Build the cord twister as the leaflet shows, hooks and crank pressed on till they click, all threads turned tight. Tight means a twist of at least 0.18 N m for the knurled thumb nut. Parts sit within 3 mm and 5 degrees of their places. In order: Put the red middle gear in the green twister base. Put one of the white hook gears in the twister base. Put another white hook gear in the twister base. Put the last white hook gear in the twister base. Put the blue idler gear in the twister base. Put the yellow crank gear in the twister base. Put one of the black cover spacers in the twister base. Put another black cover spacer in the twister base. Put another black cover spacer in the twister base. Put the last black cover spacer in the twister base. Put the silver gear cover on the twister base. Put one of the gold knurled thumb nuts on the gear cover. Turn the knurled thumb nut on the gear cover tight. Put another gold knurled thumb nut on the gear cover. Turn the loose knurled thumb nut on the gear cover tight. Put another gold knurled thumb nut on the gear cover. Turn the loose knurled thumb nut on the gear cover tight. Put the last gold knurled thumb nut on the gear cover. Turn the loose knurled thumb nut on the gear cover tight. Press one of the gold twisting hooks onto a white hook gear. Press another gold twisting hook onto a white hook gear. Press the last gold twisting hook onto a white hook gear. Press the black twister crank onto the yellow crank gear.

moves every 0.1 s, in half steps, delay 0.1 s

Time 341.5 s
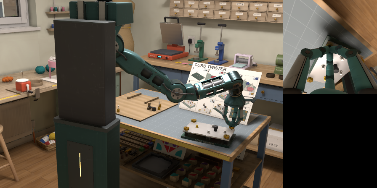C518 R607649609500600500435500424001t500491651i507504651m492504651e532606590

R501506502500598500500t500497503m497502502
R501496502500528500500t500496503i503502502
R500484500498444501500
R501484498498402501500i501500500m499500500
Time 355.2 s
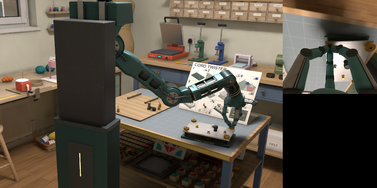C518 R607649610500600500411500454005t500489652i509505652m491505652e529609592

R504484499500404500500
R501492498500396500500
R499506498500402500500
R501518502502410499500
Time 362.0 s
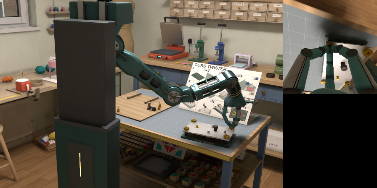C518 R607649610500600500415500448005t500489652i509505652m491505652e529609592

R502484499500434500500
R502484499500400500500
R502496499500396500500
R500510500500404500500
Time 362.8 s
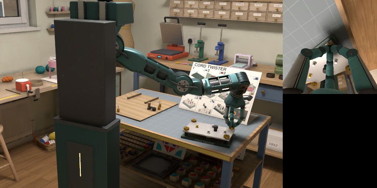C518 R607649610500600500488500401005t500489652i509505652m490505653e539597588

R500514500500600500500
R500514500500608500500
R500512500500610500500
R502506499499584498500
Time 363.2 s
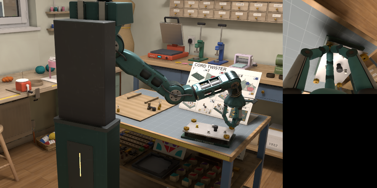C518 R607649610499600500425499434005t500489652i509505652m491505652e530609591

R502494501499504498500
R502484499498430501500
R501486498500400500500
R502498499502396499500
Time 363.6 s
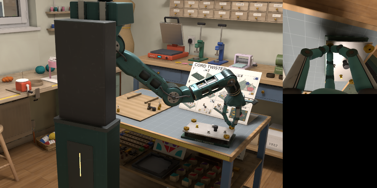C518 R607647610499600499426499433005t500489652i510505653m491505653e531607590

R500510500502404499500
R501520502500414500500
R502518501500440500500
R500512500500474500500
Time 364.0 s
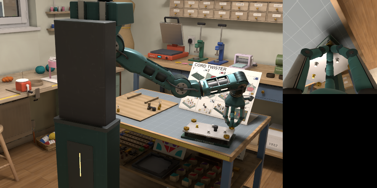C518 R607649610500600499495499400005t500489652i509505653m490506653e541592588

R500512500500494500500
hold
hold
R502512499500526500500
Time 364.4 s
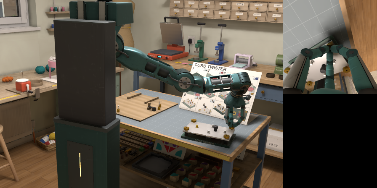C518 R607649610500600500502500400005t500489652i510506653m491505653e542591588

R502514499498564501500
R500514500498590501500
R498514501499602498500
R500514500499608498500
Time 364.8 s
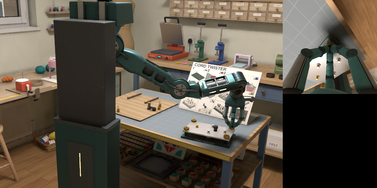C518 R607649609499600500455500411005t500489652i509505652m491505652e534604589

R500512500500610500500
R501504502499578498500
R501492502499494498500
R502484499500424500500
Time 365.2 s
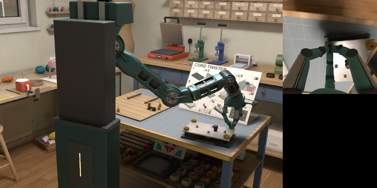C518 R607649610500600500412499452005t500489652i509505653m491505653e530609591

R503486497500398500500
R502498499500396500500
R500512500500406500500
R501522502502418499500
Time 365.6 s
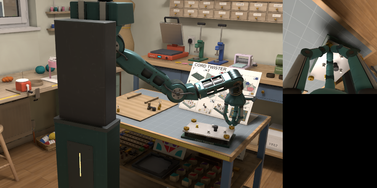C518 R607647609499600499468499405005t500489652i510506653m491505653e538598588

R501518502502470499500
R500514500500542500500
R499514498498586501500
R499514498498602501500
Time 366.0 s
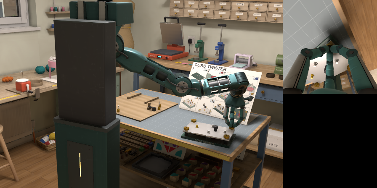C518 R607649610500600500470500405005t500489652i509505652m491505652e536601588

R500514500499608498500
R500512500499610498500
R500504500499570498500
R502492499498486501500
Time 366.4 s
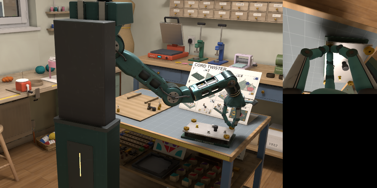C518 R607649610500600500413500451005t500489652i509505652m491505652e529610592

R502484499498420501500
R502486499500396500500
R500500500502398499500
R502512499502408499500
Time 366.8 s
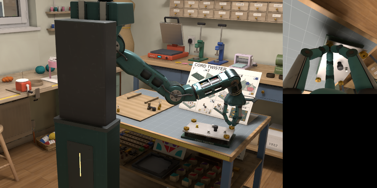C518 R607647610499600499453499412006t500489653i510506653m491505653e536601588

R502522499502420499500
R502518499500478500500
R500514500500548500500
R500514500500588500500
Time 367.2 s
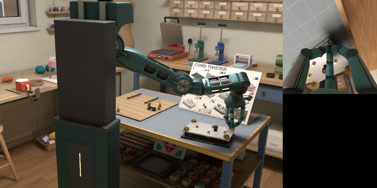C518 R607649610500600500490500401005t500489652i509505652m491505653e540595588

R500514500498604501500
R500514500498610501500
R500512500499610498500
R501502502499562498500
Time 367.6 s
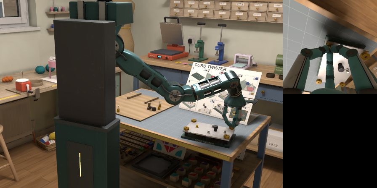C518 R607649609499600500420499439005t500489652i509505652m491505652e530609592

R501490502499476498500
R502484499500416500500
R501488498500396500500
R500500500500398500500
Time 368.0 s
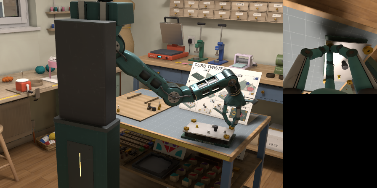C518 R607647610499600499437499422006t500489653i510506653m491505653e534604589

R500514500502408499500
R502522499502422499500
R502518499500484500500
R502514499500554500500
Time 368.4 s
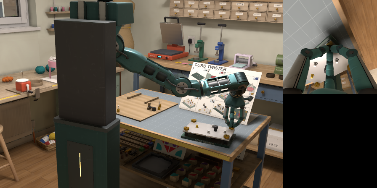C518 R607649610500600500492500400005t500489652i509505653m490506653e540595588

R500514500500590500500
R500514500498604501500
R500514500498610501500
R500512500499610498500
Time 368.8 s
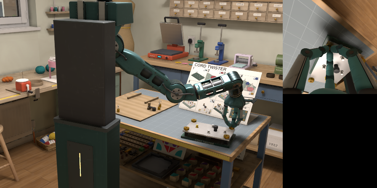C518 R607649609499600500441499419005t500489652i509505652m490506653e533605589

R502502501499554498500
R502488501499468498500
R502484499500412500500
R501490498500394500500
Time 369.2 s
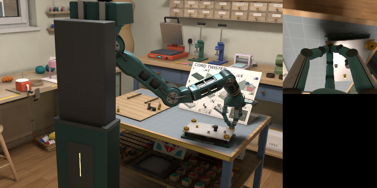C518 R607648610499600500425499434006t500489653i510506653m490506653e532607590

R502502499500400500500
R502514501502410499500
R500522500502428499500
R500516500499492498500
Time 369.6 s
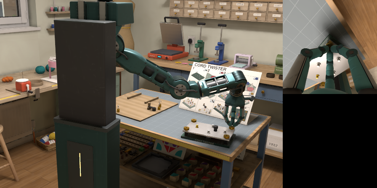C518 R607649610499600499480499402006t500489653i510506653m490506653e539597588

R499514498500558500500
R500514500500592500500
R500514500498604501500
R500514500498610501500
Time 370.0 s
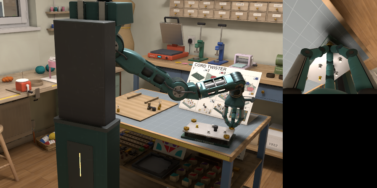C518 R607649609500600500448500415005t500489652i509505652m491505652e533605589

R500510500499608498500
R500500500499546498500
R502488499500460500500
R502484499500410500500
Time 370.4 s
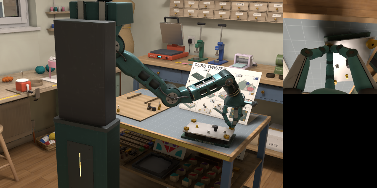C518 R607649610499600500415499447005t500489652i509505653m491505653e530608591

R502490499499394498500
R502504499502400499500
R501516502502412499500
R500520500500432500500
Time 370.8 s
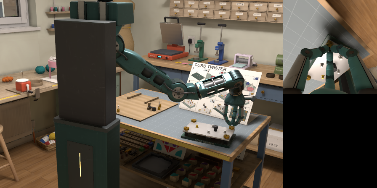C518 R607648609500600500474500404006t500489653i510506653m491505653e538597588

R502516499500494500500
R501514498500558500500
R499514498498592501500
R500514500498606501500
